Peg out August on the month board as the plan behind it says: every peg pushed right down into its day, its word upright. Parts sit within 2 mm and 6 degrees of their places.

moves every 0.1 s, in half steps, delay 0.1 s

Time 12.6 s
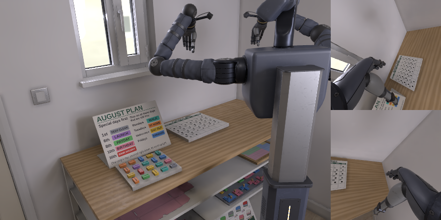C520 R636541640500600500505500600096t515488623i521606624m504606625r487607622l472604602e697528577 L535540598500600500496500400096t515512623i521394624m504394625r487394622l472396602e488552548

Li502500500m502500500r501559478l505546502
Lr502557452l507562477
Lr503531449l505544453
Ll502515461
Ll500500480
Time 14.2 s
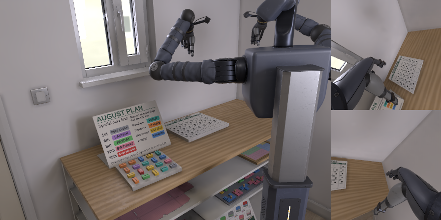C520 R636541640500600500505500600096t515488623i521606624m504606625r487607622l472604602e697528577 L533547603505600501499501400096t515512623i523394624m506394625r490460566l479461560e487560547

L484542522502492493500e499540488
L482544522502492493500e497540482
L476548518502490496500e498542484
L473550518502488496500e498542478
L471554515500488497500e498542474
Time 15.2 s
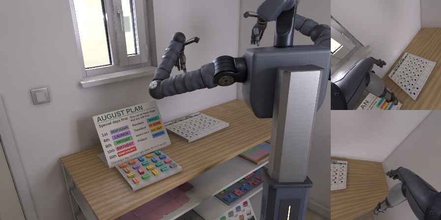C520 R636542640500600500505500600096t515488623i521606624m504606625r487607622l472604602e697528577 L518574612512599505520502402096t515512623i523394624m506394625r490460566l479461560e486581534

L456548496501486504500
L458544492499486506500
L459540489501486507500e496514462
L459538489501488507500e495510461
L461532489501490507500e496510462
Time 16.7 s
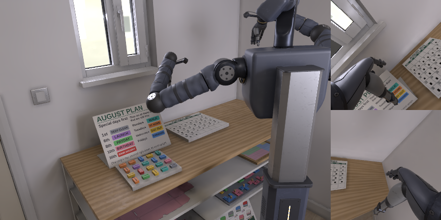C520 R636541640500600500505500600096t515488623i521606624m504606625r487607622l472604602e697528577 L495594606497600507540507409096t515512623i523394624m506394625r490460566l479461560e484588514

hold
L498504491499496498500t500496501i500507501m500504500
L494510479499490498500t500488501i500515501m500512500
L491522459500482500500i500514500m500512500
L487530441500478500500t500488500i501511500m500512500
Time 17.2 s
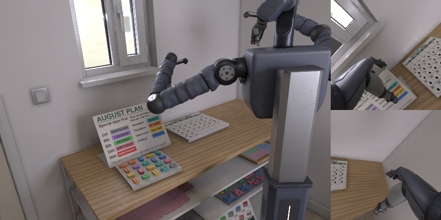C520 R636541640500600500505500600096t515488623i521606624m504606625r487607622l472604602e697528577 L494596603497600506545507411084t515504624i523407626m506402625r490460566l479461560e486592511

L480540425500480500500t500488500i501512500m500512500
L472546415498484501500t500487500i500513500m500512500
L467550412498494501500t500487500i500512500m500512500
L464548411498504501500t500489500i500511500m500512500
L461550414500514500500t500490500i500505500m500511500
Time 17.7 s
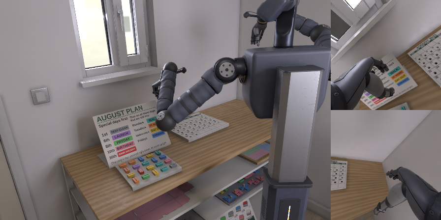C520 R636541640500600500505500600096t515488623i521606624m504606625r487607622l472604602e697528577 L488607585496600506556507418050t515487624i524424625m506419625r490460566l479461560e496606496

L458550416500522500500t500493500i500503500m500505500e562522407
L453550417498528501500t500497500m500503500
L450548420498532501500t500501500
L447548425500536500500t500495499i499504499m500504499r500500499l500500499
L446548430500536500500t500498500i500501500m500501500r501500500
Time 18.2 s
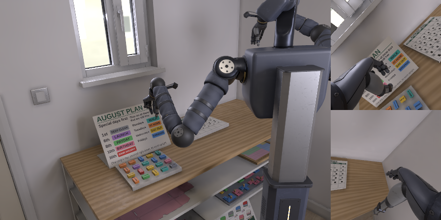C520 R636541640500600500505500600096t515488623i521606624m504606625r487607622l472604602e697528577 L475621560498600506534507406033t515478624i524430625m506430625r490460566l479461560e514611469

L443548433500536500500t500495499i500502499m500502499r500500499
L441546434500538500500t500501500i500498500m501499500r500500501
L437546435500538500500
L434546437498534501500m500499501
L437544445500526503500
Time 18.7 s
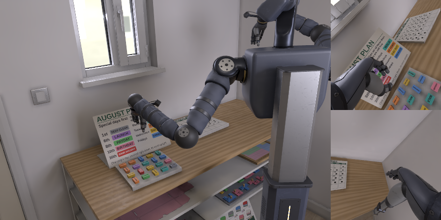C520 R636541640500600500505500600096t515488623i521606624m504606625r487607622l472604602e697528577 L461633543501600507504507400029t515475624i523431625m507431625r490460566l478461559e514608464

L447536455500520503500
L463526468498514501500
L475514481500508500500
L488506491
L498502497
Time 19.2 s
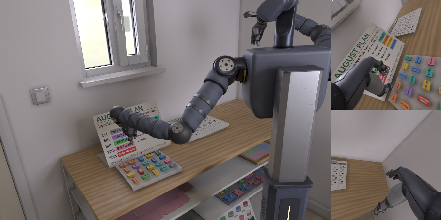C520 R636541640500600500505500600096t515488623i521606624m504606625r487607622l472604602e697528577 L448641533501600507487507401030t515476624i523430625m506431626r490460567l478461559e508604467

L502500499498500501500
hold
L500508500
L500544500
L500584500
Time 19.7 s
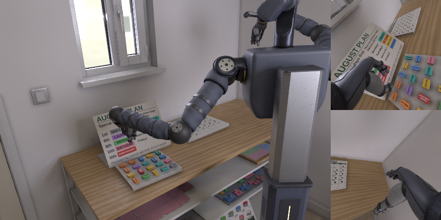C520 R636541640500600500505500600096t515488623i521606624m504606625r487607622l472604602e697528577 L448642532501600507486507401030t515476624i523430625m506431626r490460567l478461559e508604467

L500598500
L500590500
L500554500
hold
hold
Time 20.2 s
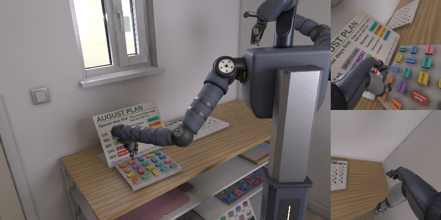C520 R636541640500600500505500600096t515488623i521606624m504606625r487607622l472604602e697528577 L447664532501600507486507401030t515476624i523430625m506431626r490460567l478461559e510610472

L502498499
hold
hold
R500496500 L500496500
R500482500e500482500 L500482500e501484502
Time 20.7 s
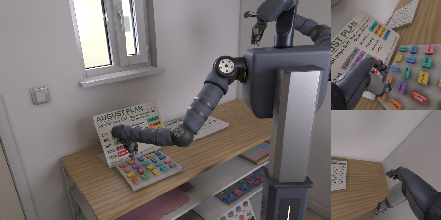C520 R636541640500600500505500600096t515488623i521606624m504606625r487607622l472604602e697528577 L448663532501600507486507401030t515476624i523430625m506431626r490460567l478461559e510610472

R502464499e500464500 L500464500e501466502
R502452499e500454500 L500452500e500456500
R502450499e497454500 L502450499e500456497
R499452498e497456500 L502452499e500456497
R499462498e500460500 L500462500e500458500
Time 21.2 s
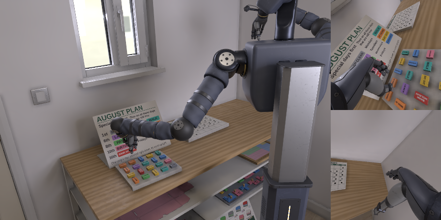C520 R636532640500600500505500600096t515488623i521606624m504606625r487607622l472604602e697519577 L448654532501600507486507401030t515476624i523430625m506431626r490460567l478461559e511602472

R500478500e504472502 L500478500e501468504
hold
hold
hold
hold
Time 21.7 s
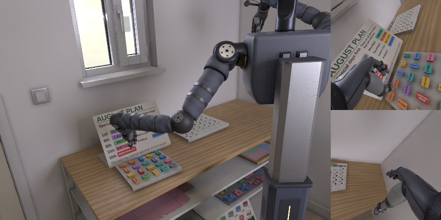C520 R636527640500600500505500600096t515488623i521606624m504606625r487607622l472604602e697513577 L448649532501600507486507401030t515476624i523430625m506431626r490460567l478461559e511596472

hold
L495500506500492500500
L488502514500482500500
L480504523500470500500
L473504531500458500500
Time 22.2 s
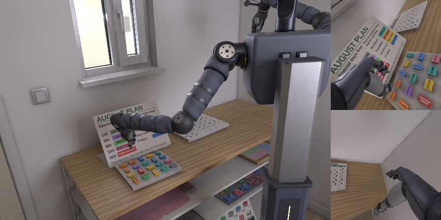C520 R636526640500600500505500600096t515488623i521606624m504606625r487607622l472604602e697513577 L445649535500600507499507400030t515476624i523430625m506431626r490460567l478461559e511597473

L467506533500446500500
L465508530501440502500
L467508523501436502500
L472508516498436501500
L478508507498436501500
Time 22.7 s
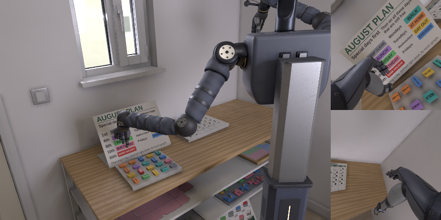C520 R636526640500600500505500600096t515488623i521606624m504606625r487607622l472604602e697513577 L437651542498600506547507412030t515476624i523430625m506431626r490460567l478461559e515601476

L482506499500436503500e536536527
L489508489501436502500e544542537
L495508484500436500500
L500508477498436501500
L506508472498436501500
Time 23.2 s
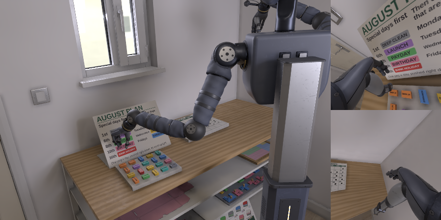C520 R636526640500600500505500600096t515488623i521606624m504606625r487607622l472604602e697513577 L433653539494600503591507458030t515476624i523430625m506431626r490460567l478461559e527612487

L514510466497436500500
L522510463497436500500
L529510460497436500500
L537510456499436498500
L544510456499436498500
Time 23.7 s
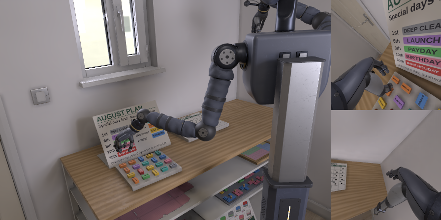C520 R636526640500600500505500600096t515488623i521606624m504606625r487607622l472604602e697513577 L439656529493600500598507517030t515476624i523430625m506431626r490460567l478461559e540620501

L550510456497436500500
L555510457497436500500
L561510461499436498500
L567510463499436498500
L571510468499436498500
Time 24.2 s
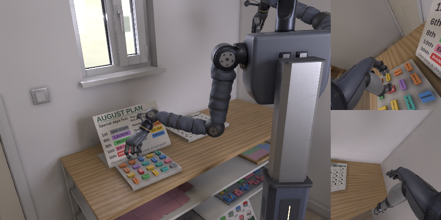C520 R636526640500600500505500600096t515488623i521606624m504606625r487607622l472604602e697513577 L454658518494600496572507569030t515476624i523430625m506431626r490460567l478461559e553622515

L575510472498436497500
L577510478498436497500e525496529
L579510487499436498500e524496527
L579510491499436498500
L580510501500436497500
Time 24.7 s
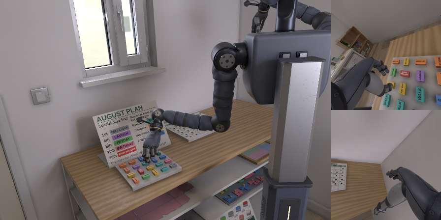C520 R636526640500600500505500600096t515488623i521606624m504606625r487607622l472604602e697513577 L474660513497600494521507597030t515476624i523430625m506431626r490460567l478461559e561620526

L580512511499436496500
L576516522499436496500
L570520529500436497500
L561524533500442497500e504472568
L550526532500452497500e500464576
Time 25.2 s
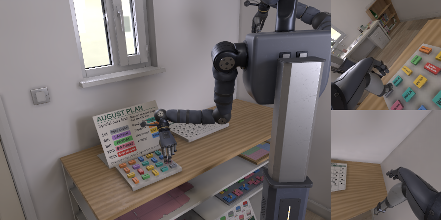C520 R636526640500600500505500600096t515488623i521606624m504606625r487607622l472604602e697513577 L492664518501600494469506595030t515476624i523430625m506431626r490460567l478461559e564617538

L534524527499466498500e495466565
L520522520499478498500e493474546
R500500500 L510516510e492484529
L504510502502496499500e495490516
L500506500e496496508
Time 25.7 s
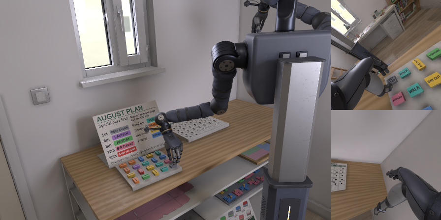C520 R636527640500600500505500600096t515488623i521606624m504606625r487607622l472604602e697513577 L499670524504600494448507585030t515476624i523430625m506431626r490460567l478461559e563609552

L500502500500500500500e500498503
hold
hold
L500512500
L500522503e493496508
L498522501e491492512
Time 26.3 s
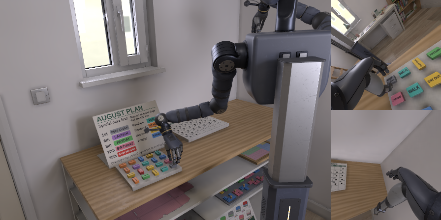C520 R636526640500600500505500600096t515488623i521606624m504606625r487607622l472604602e697513577 L499671524504600494448507585030t515476624i523430625m506431626r490460567l478461559e563609553

L498520501t500497501i500503501m500505500e493492511
L500514500t500496501e495494509
L500508500t500495500i500505500m500506500e496492511
L500502500t500498499i500502499m500501499r500500499
Lt500491498i500505499m500504498r500500498
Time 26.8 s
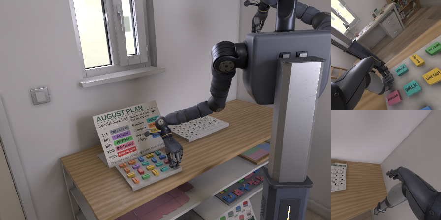C520 R636526640500600500505500600096t515488623i521606624m504606625r487607622l472604602e697513577 L499676524504600494448507585021t515471625i523434626m506436626r490460567l478461559e561607556

Lt501483495i499508498m500508497r500500497l501499498
Lt503474490i498513496m500513495r500500497
Lt503474489i498513495m499514494r500500497l501499497
L500494500t502476491r500500497
L500486500t502478492i499512496m499513495r500500497l500500498e499488516
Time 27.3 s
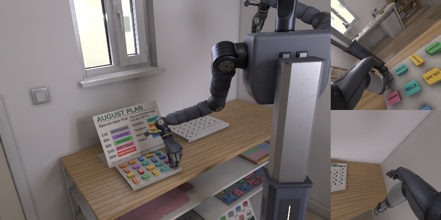C520 R636526640500600500505500600096t515488623i521606624m504606625r487607622l472604602e697513577 L499676524504600494448507585016t515468623i523436625m506437625r490460562l479460556e561606556

L500476500t502479492m500512495r500500497l500500498e498478530
L498470501500502500500t502481493i499510497m500510496l500500498e496472534
L490464500500508500500t501483494i499509497r500499497l500499498e496474531
L477460500500516500500t501484495i499508498m499509497l500499498e498484520
L459464499500530500500t501485495i499507498m499508497l500499498e495498504
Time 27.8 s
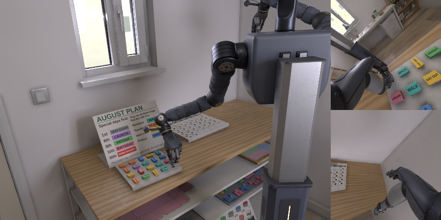C520 R636526640500600500505500600096t515488623i521606624m504606625r487607622l472604602e697513577 L498669524503600495450506586017t515469624i524437625m506437625r490460559l478460553e560601563

L442470500498542501500r500499499
L427478504498552501500t501486496
L419484510500560500500r500499499
L417488517500562500500t501484495r499499499
L422490523500562500500r499499499
